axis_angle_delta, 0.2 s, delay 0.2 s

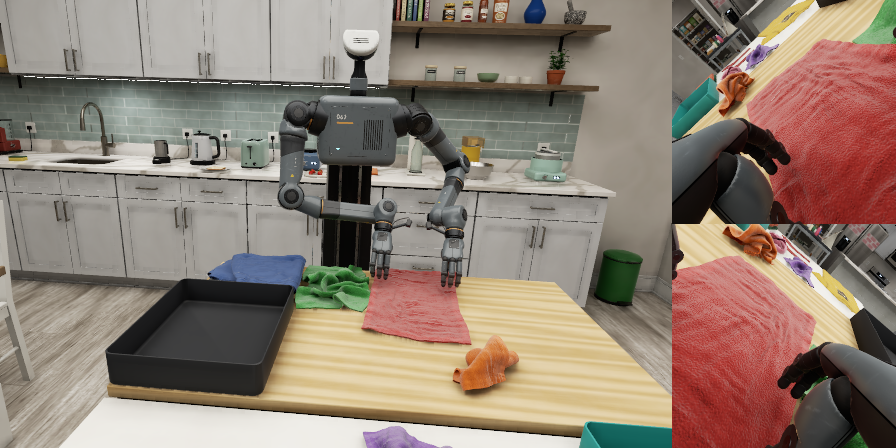R 307 79 829, 1 -1 -100, 96 -30 1, 64, tips 17 6 124, 27 87 125, 6 87 124, -16 87 121. L 377 280 828, 2 0 -100, -95 31 -2, 64, tips 17 -6 123, 27 -87 125, 6 -87 125, -16 -87 121. Base. Camera 1638 -246 1388, -95 11 -28, 10 99 3

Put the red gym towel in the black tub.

right position: 0.7 -0.1 -2.4; rotation: 0.75 -0.66 0.00 0.1; gripper: 6.5; thumb: 0.0 0.0 0.0; index: 0.0 0.0 0.0; middle: 0.0 0.0 0.0; ring: 0.0 0.0 0.0
left position: 0.8 -0.1 -2.4; rotation: 0.02 -0.95 0.32 0.1; gripper: 6.5; thumb: 0.0 0.0 0.0; index: 0.0 0.0 0.0; middle: 0.0 0.0 0.0; ring: 0.0 0.0 0.0
base: 0.0 0.0 0.0
